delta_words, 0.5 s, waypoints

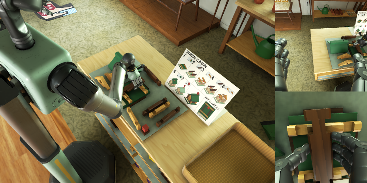R 2 1110 922, 16 99 1, 61 -9 -79, 39, tips 0 -29 144, 23 27 146, 0 27 146, -23 27 146. L -505 678 1131, 78 50 37, 43 0 -90, 126, tips 0 76 145, 23 -74 147, 0 -74 147, -23 -74 147. Base. Camera 1181, 2 79 61, 100 -2 0

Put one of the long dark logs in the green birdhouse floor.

R left 5 up 50 tipaway 4 cw 3 close 15t500520493i500487497m500490498r500488497 L right 20 down 40 away 20 tipnear 33 ccw 17 tipright 13 close 25t500484500i500517500m500517500r500517500 B500500500
